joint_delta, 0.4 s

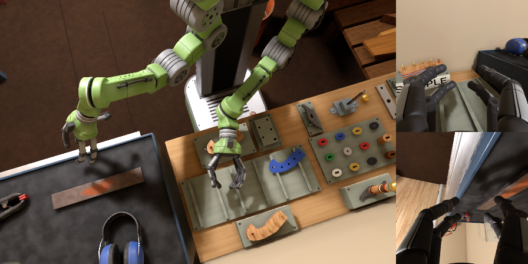R joints 64 -16 79 69 35 -117 -46, 296 -676 167, 20 -58 -79, 94 34 0, 65, tips 18 -12 146, 18 69 147, -18 52 147, -18 -9 146. L joints -56 0 33 69 102 44 -37, 552 -254 106, 93 -37 -8, -37 -93 0, 60, tips 18 38 147, 18 -38 147, -18 -20 147, -18 20 147. Torso joints 673. Base. Camera 637 -368 1082, -28 8 -96, 30 95 -1

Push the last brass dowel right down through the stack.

R500501498499499502499499t499500500i500500500m500500500r500500500 L489280649658635639285499t500500500i500500500m500500499r500500500 B500500500
